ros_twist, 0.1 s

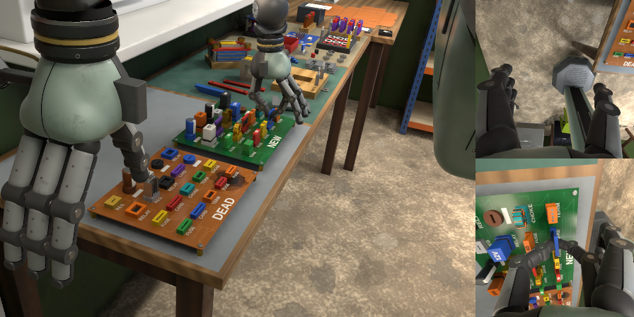R 418 -404 40, -13 3 -99, -99 3 13, 0, tips 0 -7 143, 23 78 145, 0 9 145, -23 77 145. L 399 269 216, 0 0 -100, 0 -100 0, 126, tips 0 76 145, 23 -74 147, 0 -74 147, -23 -74 147. Base. Camera 179 535 471, 27 -82 -51, -93 -36 8

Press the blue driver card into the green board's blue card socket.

right_twist: {linear: {x: 0.000, y: 0.000, z: 0.000}, angular: {x: 0.00, y: 0.00, z: 0.00}}
right_gripper: {position: 0.000}
right_thumb: {thumb_x: 0.000, thumb_y: 0.000, thumb_z: 0.000}
right_index: {index_x: 0.000, index_y: 0.000, index_z: 0.000}
right_middle: {middle_x: 0.000, middle_y: 0.000, middle_z: 0.000}
right_ring: {ring_x: 0.000, ring_y: 0.000, ring_z: 0.000}
left_twist: {linear: {x: 0.000, y: 0.000, z: 0.000}, angular: {x: 0.00, y: 0.00, z: 0.00}}
left_gripper: {position: 0.126}
left_thumb: {thumb_x: 0.000, thumb_y: 0.000, thumb_z: 0.000}
left_index: {index_x: 0.000, index_y: 0.000, index_z: 0.000}
left_middle: {middle_x: 0.000, middle_y: 0.000, middle_z: 0.000}
left_ring: {ring_x: 0.000, ring_y: 0.000, ring_z: 0.000}
cmd_vel: {linear: {x: 0.000, y: 0.000}, angular: {z: 0.00}}
